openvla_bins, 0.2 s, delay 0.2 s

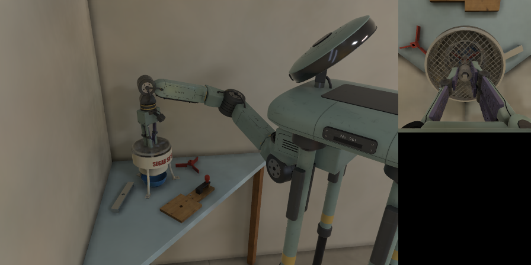R -202 37 1305, 1 90 43, -63 34 -69, 24. Base. Camera 800, -1 -90 -43

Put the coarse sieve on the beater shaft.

128 131 129 128 128 128 0 128 128 128
